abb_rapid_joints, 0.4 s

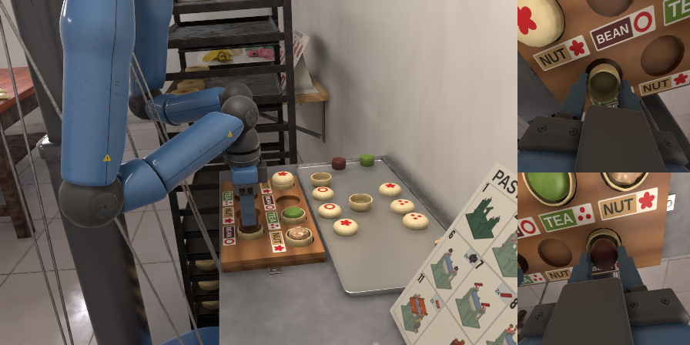R joints -39 -24 130 0 -106 39, 238 -86 74, 0 0 -100, 0 -100 0, 39. L joints -38 -25 129 0 -103 8, 234 95 60, 0 0 -100, -50 -87 0, 46. Torso joints 745. Base. Camera 242 -934 544, 3 91 -40, 100 -6 -7
T_ROB_R: MoveAbsJ [-39.3,-23.6,130.2,0.2,-106.5,39.3], vmax, fine, tool0;
T_ROB_R: g_MoveTo 39.2;
T_ROB_L: MoveAbsJ [-38.2,-25.4,128.8,0.0,-103.4,8.4], vmax, fine, tool0;
T_ROB_L: g_MoveTo 46.3;
Set_torso [744.8];
Set_base [0.0,0.0,0.0];

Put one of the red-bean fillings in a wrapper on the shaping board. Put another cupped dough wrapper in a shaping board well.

T_ROB_R: MoveAbsJ [-39.3,-24.0,126.9,0.2,-102.8,39.2], vmax, fine, tool0;
T_ROB_R: g_MoveTo 65.2;
T_ROB_L: MoveAbsJ [-38.2,-25.6,125.6,0.0,-100.0,8.4], vmax, fine, tool0;
T_ROB_L: g_MoveTo 65.3;
